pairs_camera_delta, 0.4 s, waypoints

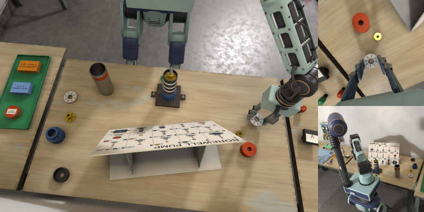R 378 46 790, -1 40 92, -93 -33 13, 47. Base. Camera 784, 1 -40 -92

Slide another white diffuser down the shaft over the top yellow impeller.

position x=-110 y=-70 z=-69 rotation rx=+0.3 ry=-1.5 rz=-3.0 grip=-4 | base forward=+0 left=+0 turn_left=+0.0
